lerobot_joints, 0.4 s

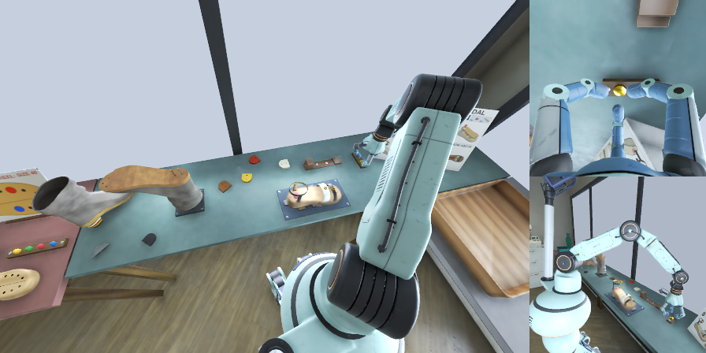R joints 51 51 78 8 47 -16, 358 -469 37, -1 0 -100, 77 -63 -1, 30, tips 0 -23 132, 20 11 133, -20 12 132. Torso joints 280. Base. Camera 37 183 717, 51 -21 -84, -38 -93 0
{"j1.pos": 50.6, "j2.pos": 51.5, "j3.pos": 77.7, "j4.pos": 7.9, "j5.pos": 46.7, "j6.pos": -16.5, "grip.pos": 21, "thumb_x.pos": 0.0, "thumb_y.pos": -22.8, "thumb_z.pos": 132.1, "index_x.pos": 19.9, "index_y.pos": 11.3, "index_z.pos": 132.5, "middle_x.pos": -19.6, "middle_y.pos": 11.7, "middle_z.pos": 132.5, "t1.pos": 279.5, "forward.pos": 0.0, "left.pos": 0.0, "turn_left.pos": 0.0}

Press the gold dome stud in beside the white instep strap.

{"j1.pos": 50.7, "j2.pos": 53.4, "j3.pos": 76.0, "j4.pos": 7.9, "j5.pos": 46.5, "j6.pos": -16.6, "grip.pos": 21, "thumb_x.pos": 0.0, "thumb_y.pos": -22.7, "thumb_z.pos": 132.1, "index_x.pos": 20.2, "index_y.pos": 11.1, "index_z.pos": 132.5, "middle_x.pos": -19.6, "middle_y.pos": 11.9, "middle_z.pos": 132.4, "t1.pos": 279.5, "forward.pos": 0.0, "left.pos": 0.1, "turn_left.pos": 0.0}
